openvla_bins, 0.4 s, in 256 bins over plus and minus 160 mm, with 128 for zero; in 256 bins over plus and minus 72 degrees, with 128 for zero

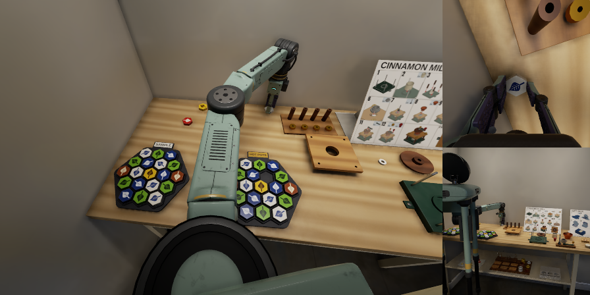R 226 -191 804, 0 62 79, -38 73 -57, 40. Base. Head -10 52. Camera 541, 0 -62 -79

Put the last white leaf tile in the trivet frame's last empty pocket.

128 127 125 128 128 128 64 128 128 128 128 128
